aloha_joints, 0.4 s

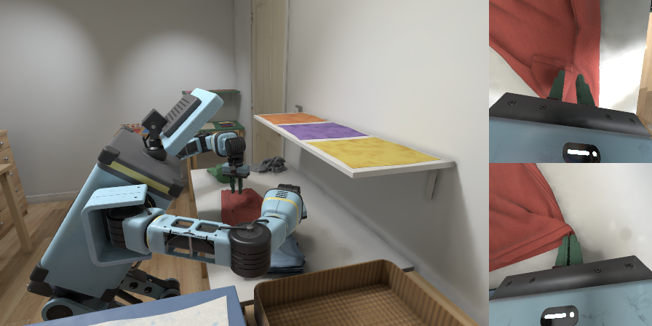R joints 125 38 -91 95 -89 58 -26, 614 -98 27, 26 45 -86, 96 -17 21, 2. L joints 130 39 -82 115 98 -99 -45, 459 152 82, 1 0 -100, -85 53 0, 22. Torso joints 274. Base. Camera 234 -948 598, 22 92 -33, 97 -24 -1
[2.272, 0.686, -1.423, 2.012, 1.714, -1.726, -0.792, 0.20, 2.182, 0.660, -1.581, 1.658, -1.551, 1.015, -0.455, 0.02, 0.274, 0.000, 0.000, 0.000]

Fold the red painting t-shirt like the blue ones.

[2.238, 0.709, -1.440, 2.006, 1.673, -1.709, -0.830, 0.20, 2.182, 0.660, -1.581, 1.657, -1.550, 1.016, -0.455, 0.00, 0.274, 0.000, 0.000, 0.000]
